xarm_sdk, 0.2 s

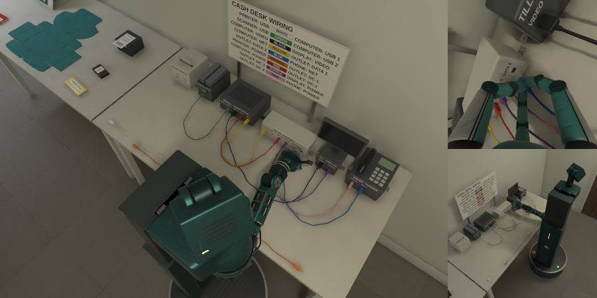R -9 602 54, -1 74 -67, 0 -67 -74, 4, tips 0 -2 145, 12 7 151, -12 7 151. Base. Camera 221 -151 1292, -35 40 -85, 78 63 -3
arm.set_servo_cartesian([-9.2, 601.9, 54.1, -132.0, 0.2, 0.5])
arm.set_gripper_position(22)
arm.move_thumb(0.0, -1.9, 144.9)
arm.move_index(12.5, 7.2, 150.8)
arm.move_middle(-12.5, 7.2, 150.7)
base.move(0.0, 0.0, 0.0)

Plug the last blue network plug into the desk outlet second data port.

arm.set_servo_cartesian([-8.0, 608.1, 53.7, -130.3, 0.2, 0.5])
arm.set_gripper_position(38)
arm.move_thumb(0.0, -1.9, 144.3)
arm.move_index(-16.5, -3.8, 130.3)
arm.move_middle(16.6, -3.8, 130.7)
